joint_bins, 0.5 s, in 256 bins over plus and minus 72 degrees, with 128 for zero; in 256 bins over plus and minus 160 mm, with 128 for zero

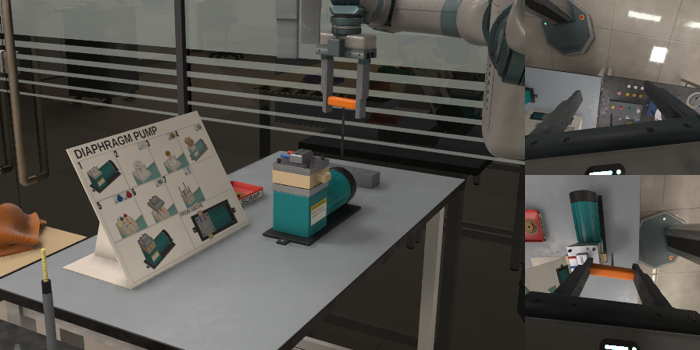R joints 85 53 -73 138 -82 101 -156, 417 -235 300, 0 0 -100, -88 48 0, 79. L joints 8 123 14 115 129 -95 28, 377 460 533, 0 0 -100, 0 100 0, 128. Torso joints 789. Base. Camera 198 1347 640, 24 -93 -30, -97 -25 0

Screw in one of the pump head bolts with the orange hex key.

127 114 124 107 120 128 120 138 128 127 128 129 127 129 128 255 132 128 128 128
